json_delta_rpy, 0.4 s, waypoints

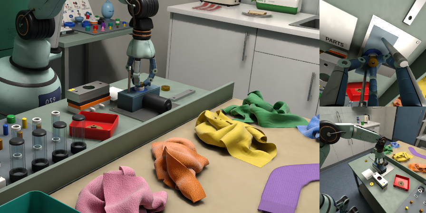R 519 -166 85, 0 -1 -100, 96 -29 1, 20, tips 0 -18 145, 18 9 146, -13 9 144. Base. Camera 1167 -1484 570, -37 86 -36, 91 42 6

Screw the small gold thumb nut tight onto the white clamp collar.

{"arm": {"position": {"x": -0.2, "y": 1.2, "z": 3.2}, "rotation": {"roll": 0.0, "pitch": -0.3, "yaw": 0.1}, "grip": 0.16, "thumb": {"thumb_x": 0.0, "thumb_y": -2.0, "thumb_z": 0.0}, "index": {"index_x": 1.8, "index_y": 0.5, "index_z": 0.0}, "middle": {"middle_x": -1.2, "middle_y": 1.1, "middle_z": 0.1}}, "base": {"forward": 0.0, "left": -0.3, "turn_left": 0.0}}
